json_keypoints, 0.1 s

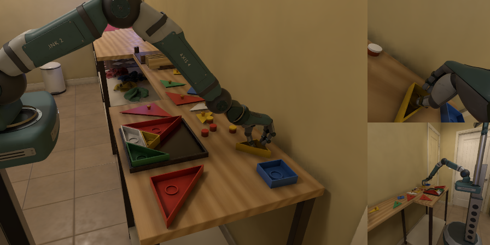R 766 -98 38, 26 -4 -96, 95 -16 26, 18, tips 15 14 125, 21 48 121, 4 48 120. Base. Camera 266 -731 532, 29 83 -48, 94 -34 -1
{"arm": {"points": [734.2, -93.2, 154.1, 747.4, -94.7, 33.3, 783.9, -100.8, 43.4], "thumb": [15.1, 14.4, 125.4], "index": [20.5, 47.7, 121.4], "middle": [4.4, 47.8, 120.1]}, "base": [0.0, 0.0, 0.000]}

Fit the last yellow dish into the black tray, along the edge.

{"arm": {"points": [712.6, -108.6, 152.7, 725.1, -110.7, 32.0, 760.4, -117.5, 41.4], "thumb": [15.1, 14.5, 125.5], "index": [21.5, 46.6, 120.4]}, "base": [-0.1, 0.0, 0.000]}
